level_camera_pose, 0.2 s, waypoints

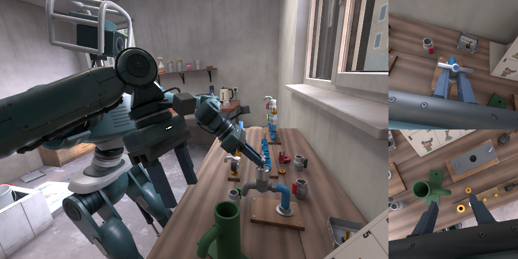R -40 183 272, 26 95 -15, -48 -1 -88, 59. L 171 254 490, 68 70 -22, -30 0 -95, 16. Base. Camera 1222, -2 28 96, 100 9 0
R490546318526595485452499412059 L543564372568570478470500405016 B500500500

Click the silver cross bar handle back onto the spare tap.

L543564373568570478469500405000
